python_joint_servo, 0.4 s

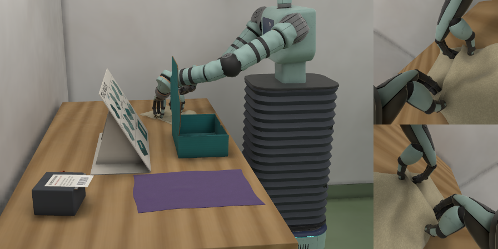R joints 46 3 -48 74 34 -115 123, 505 2 14, 1 0 -100, 87 -49 0, 23, tips 12 22 105, 18 60 106, 3 57 106. L joints 63 28 -63 52 108 -53 -31, 590 79 14, 0 0 -100, -42 91 0, 21, tips 12 -23 104, 18 -55 106, 4 -57 106. Torso joints 283. Base. Camera 678 2081 600, -10 -95 -30, -99 10 0
right.servo_j([0.803, 0.044, -0.846, 1.299, 0.587, -2.012, 2.146])
right.gripper.move(0.023)
right.move_thumb(0.012, 0.022, 0.105)
right.move_index(0.018, 0.060, 0.106)
right.move_middle(0.003, 0.057, 0.106)
left.servo_j([1.103, 0.485, -1.107, 0.899, 1.884, -0.922, -0.539])
left.gripper.move(0.021)
left.move_thumb(0.012, -0.023, 0.104)
left.move_index(0.018, -0.055, 0.106)
left.move_middle(0.004, -0.057, 0.106)
torso.move(0.283)
base.move(0.000, 0.000, 0.000)

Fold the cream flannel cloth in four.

right.servo_j([0.796, 0.031, -0.848, 1.295, 0.586, -2.020, 2.153])
right.gripper.move(0.007)
right.move_thumb(0.013, 0.030, 0.105)
right.move_index(0.018, 0.048, 0.105)
right.move_middle(0.003, 0.048, 0.105)
left.servo_j([1.089, 0.507, -1.111, 0.929, 1.876, -0.918, -0.526])
left.gripper.move(0.005)
left.move_thumb(0.013, -0.029, 0.104)
left.move_index(0.018, -0.044, 0.105)
left.move_middle(0.004, -0.048, 0.105)
